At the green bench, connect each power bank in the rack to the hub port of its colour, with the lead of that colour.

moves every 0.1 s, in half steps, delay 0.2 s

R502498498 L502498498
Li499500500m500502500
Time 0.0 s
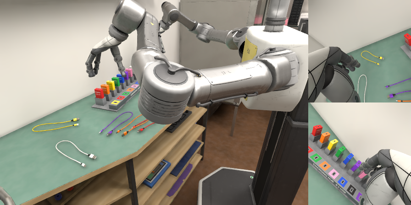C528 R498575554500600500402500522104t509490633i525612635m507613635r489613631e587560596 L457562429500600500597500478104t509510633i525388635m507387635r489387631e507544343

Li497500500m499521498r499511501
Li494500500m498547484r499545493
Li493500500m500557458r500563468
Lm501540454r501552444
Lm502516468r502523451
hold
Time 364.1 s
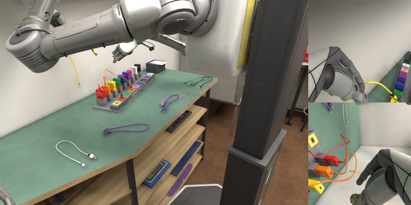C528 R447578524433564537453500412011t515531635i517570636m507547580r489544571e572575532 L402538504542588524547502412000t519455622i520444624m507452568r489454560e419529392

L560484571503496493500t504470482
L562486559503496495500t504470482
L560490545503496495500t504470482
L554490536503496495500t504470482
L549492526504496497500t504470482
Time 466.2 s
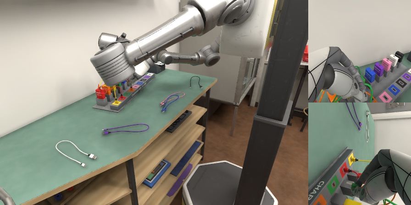C528 R462611518431566530463504407000t518544634i518561635m507549568r489547560e585587556 L452585518539582543574500432000t519453624i519442625m507452567r489453560e471543392

R483520505496500499500t503535481 L481522505t505467478
R483510507496500499500t503535481 L483510507t505467478
R489502506t503535481 L489502506t505467478
R494500503t503535481 L494500503t505467478
Rt503535481 Lt505467478
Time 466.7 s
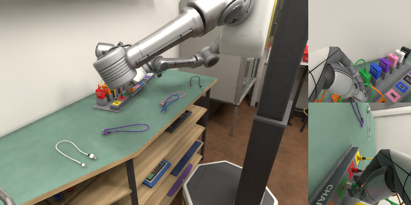C528 R458619518432568528462500408000t518544634i518561635m507549568r489547560e583587552 L447594518539582542574500432000t519453624i519442625m507452567r489453560e472546394

R502496500t503535481 Lt505467478
Rt503535481 Lt505467478
Rt503535481 Lt505467478
Rt503535481 Lt505467478
R504498501t503535481 L504498501t505467478
R511502502494496501500t503535481 L511500502t505467478
R514506502488494504500t503535481 L514504502t505467478
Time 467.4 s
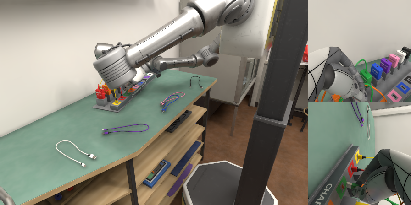C528 R457619518432568528462500407000t518544634i518561635m507549568r489547560e582587552 L446594519539582543574500432000t519453624i519442625m507452567r489453560e472546395

R516508501t503535481 L518508499t505467478
R516506497496498501500t503535482 L516508497t505467478
R502504500t503535482 L502504500t505467478
R485500509t503535482 L485500507t505467478
R478498512t503535481 L478498512t505467478
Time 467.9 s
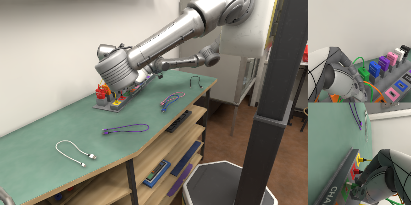C528 R459621518430568522465494407000t518544634i518561635m507549568r489547560e585587555 L448595519539582542574500433000t519453624i519442625m507452567r489453560e473549394

R478498512t503535481 L476498512t505467478
R479498509t503535482 L479498509t505467478e487486518
R485496507t503535482 L487494508t505467478
R500496502t503535482 L500496500t505467478
R515494493t503535482 L515494495t505467478
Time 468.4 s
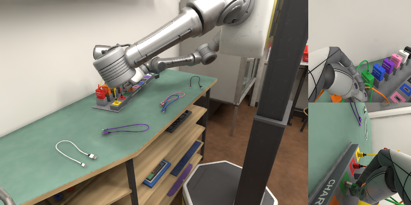C528 R453621521430568521465493407000t518544634i518561635m507549568r489547560e580584556 L443596521539582543574500432000t519453624i519442625m507452567r489453560e471546398

R523496490t503535481 L525496492t505467478
R525500492t503535481 L525498490t505467478
Rt503535481 L513502496t505467478
R500502502t503535482 L500502502t505467478
R495502505t502535482 L497502505t505467478
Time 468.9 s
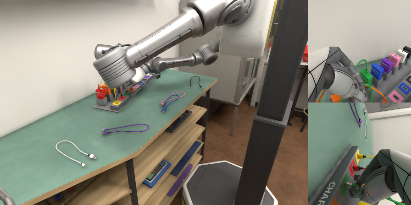C528 R456621519430568521465493407000t518544634i518561635m507549568r489547560e583585556 L445596520539582543574500433000t519453624i519442625m507452567r489453560e472547396

R494502503t502535482 L495502505t505467478
R494500503t502535481 L496500503t505467478
R496498503t502535481 L498498502t505467478
R500498500503500506500t502535481 L498498502t505467478
R502500500506500511500t502535482 Lt505467478
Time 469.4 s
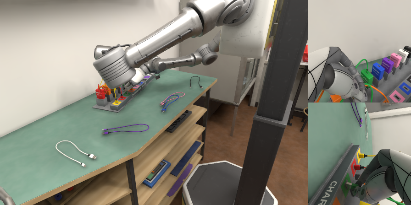C528 R455622520430568521465494407000t517544634i518561635m507549568r489547560e581584556 L444597520539582542574500432000t519453624i519442625m507452567r489453560e471547397

R506502499508498521500t502535482 L506498499t505467478
R510504498510496527500t502535482 L510500496t505467478
R514506498510494525500t502535481i507464478 L510502496t505467478
R512508496508492521500t502535481 L510502498t505467478
R508510499505496515500t502535482 L508504499t505467478
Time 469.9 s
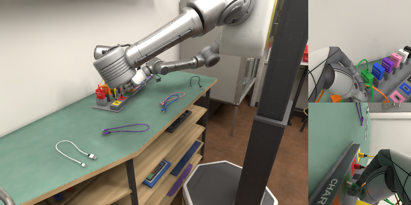C528 R455622520421557524467494406000t518544634i518561635m507549568r489547560e586588554 L444597520539582542574500432000t519453624i519442625m507452567r489453560e472547397

R506510501504502510500t502535482i507464479 L506506499t505467478
R506508499t502535482 Lt505467478
Rt502535482 Lt505467478
Rt502535482 Lt505467478
Rt502535481 Lt505467478
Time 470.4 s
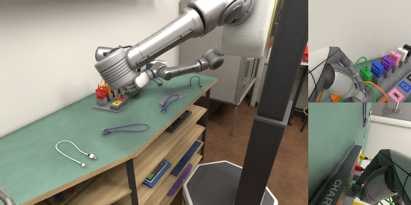C528 R456623519414546525470495405000t517544634i518561635m507549568r489547560e590591552 L445598520539582543574500432000t519453624i519442625m507452567r489453560e472548397

R502504502t502535482 Lt505467478
R500506502498498498500t502535482 L504500501t505467478
R500508502498496498500t502535482 Lt505467478
R500510502t502535482 L502502502t505467478
R501514504498498498500t502535482 L500502502t505467478
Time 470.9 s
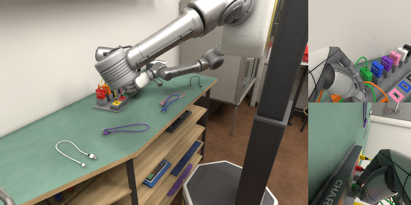C528 R456623519414546524471495405000t517544634i518560635m507549568r489547560e590591552 L445598520539582543574500432000t519453624i519442625m507452567r489453560e472548397

R501516504t502535482 L500502500t505467478
R501518504497498496500t502535482 L500502500t505467478
R501520504t505536480i508465480 L502504502t505467478
R501522504497500496500t505536480 L500504502t505467478
Rt505536480 L500502502t505467478
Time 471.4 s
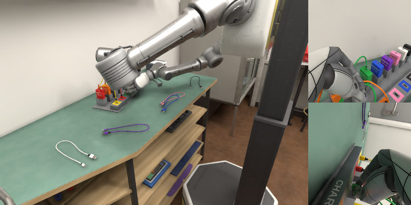C528 R456623519414546521473493404000t517544634i517560635m507549568r489547560e589589555 L445599520539582542574500432000t519453624i519442625m507452567r489453560e472549397

Rt505536480 Lt505467478
Rt505536480 Lt505467478
Rt504536480i507465480 Lt505467478
Rt504536480 Lt505467478
Rt504536480 Lt505467478
Rt504536481 L498500500t505467478
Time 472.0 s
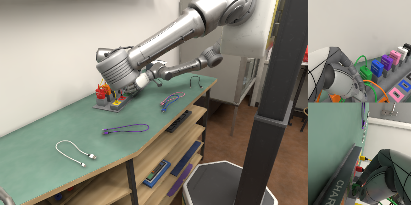C528 R456624520414546520473492404000t518544634i517561635m507549568r489547560e589589556 L446600520539582543574500432000t519453624i519442625m507452567r489453560e472549397

Rt504536481i507465480 L496502501t505467478
Rt504536481 Lt505467478
Rt504536481 Lt505467478
Rt504536480 Lt505467478
Rt504536480 Lt505467478
R502516502502500498500t504536480 L500496500t505467478
R502506500504502497500t504536481 L502492500t505467478
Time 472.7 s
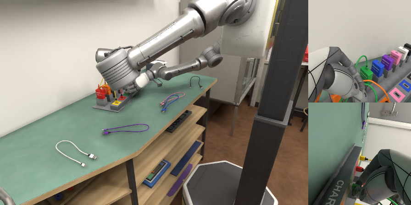C528 R456624520414546520473492404000t518544634i517561635m507549568r489547560e589589556 L445600520539582543574500433000t519453624i519442625m507452567r489453560e472549398

R502502500504504497500t504536481 L502490500t505467478
R502506500t504536480 L502496500t505467478
R502508502t504536480 Lt505467478
R503512504498498498500t505536480 L504502501t505467478
R503514504496500501500t505536480 Lt505467478
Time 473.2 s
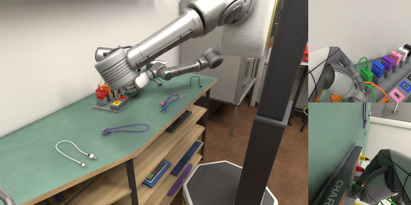C528 R456624519414546523471494404000t518544634i518561635m507549568r489547560e590590553 L445599520539582543574500433000t519453624i519442625m507452567r489453560e472549397

R503518504497504505500t505536480 L502504502t505467478
R502520502498502500500t504536481 Lt505467478
R500520502500494488500t504536481 L500504500t505467478
R496518503500492486500t504536481 Lt505467478
R501518504497500496500t504536480 L500504502t505467478
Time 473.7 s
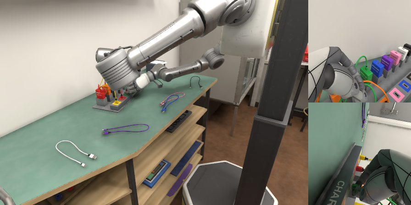C528 R457624520413545522471491405000t518544634i518561635m507549568r489547560e590590553 L445599520539582543574500432000t519453624i519442625m507452567r489453560e472549397

R503520504496504503500t504536480 Lt505467478
Rt504536481 Lt505467478
Rt504536481 Lt505467478
Rt504536480 Lt505467478
Rt504536481 Lt505467478
